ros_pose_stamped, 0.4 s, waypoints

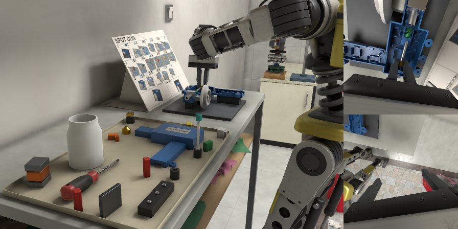R 330 -309 221, 0 0 -100, 71 -71 0, 110. L 497 -31 69, -4 9 -100, 94 33 -1, 14. Base. Camera -328 1050 391, 64 -70 -31, -74 -68 1
right_pose: {position: {x: 0.3302, y: -0.3093, z: 0.2209}, orientation: {x: 0.924, y: 0.381, z: 0.000, w: 0.001}}
right_gripper: {position: 0.1100}
left_pose: {position: {x: 0.4973, y: -0.0307, z: 0.0688}, orientation: {x: -0.578, y: -0.815, z: -0.024, w: 0.040}}
left_gripper: {position: 0.0139}
base: {forward: 0.0000, left: 0.0000, turn_left: 0.000}

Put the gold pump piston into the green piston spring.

left_pose: {position: {x: 0.4948, y: -0.0212, z: 0.0663}, orientation: {x: -0.574, y: -0.817, z: -0.024, w: 0.040}}
left_gripper: {position: 0.0100}
